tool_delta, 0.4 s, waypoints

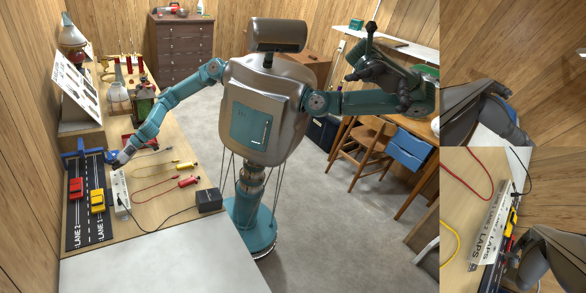R -407 786 886, -68 71 19, -25 2 -97, 2, tips 18 34 106, 19 56 108, 6 45 63. L 346 213 522, -70 7 -71, -71 -14 69, 96, tips 15 12 123, 21 -106 124, 4 -106 125. Base. Camera 871, 4 59 80, 100 -7 0

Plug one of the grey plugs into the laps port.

R497516515501490506498t500509495i503485490m500499501 L500500500500500500500 B500500500
